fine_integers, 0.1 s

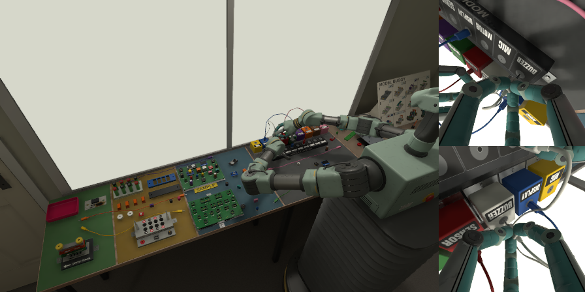R 691 92 84, 50 51 -71, 49 51 71, 4, tips 0 -7 144, 11 4 145, -11 4 145. L 596 151 61, 58 -39 -72, -59 40 -70, 3, tips 0 6 143, 11 -4 145, -10 -4 145. Base. Camera -338 821 1099, 70 -25 -67, -35 -94 -2
69100,9174,8393,9949,24657,10188,414,0,-697,14418,1082,434,14531,-1078,426,14538,59643,15133,6064,-12302,23190,-9436,334,0,589,14279,1122,-403,14517,-1050,-387,14536,0,0,0

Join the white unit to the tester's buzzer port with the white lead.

69083,9242,7816,9957,24653,10200,396,0,-763,14374,-1117,33,13232,1110,203,13339,59587,15100,5504,-12308,23184,-9436,112,0,689,14379,-871,-90,13414,1050,-187,13436,-7,-12,-1
